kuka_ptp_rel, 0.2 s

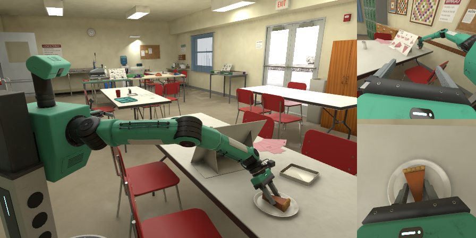R joints -55 102 14 60 -107 59 102, 379 -951 778, -21 -62 -76, -95 32 1, 44. L joints 31 38 -19 116 118 -62 136, 503 105 1007, -1 -100 -7, -100 1 5, 110. Torso joints 524. Base. Camera -567 -968 1394, 86 43 -27, 44 -90 -2

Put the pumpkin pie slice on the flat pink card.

R: PTP_REL {A1 15.19, A2 -4.07, A3 -3.21, A4 3.04, A5 -6.73, A6 7.68, A7 -3.67}
R: GRIP(42.7)
L: PTP_REL {A1 -0.09, A2 0.06, A3 0.10, A4 0.06, A5 0.08, A6 -0.01, A7 -0.05}
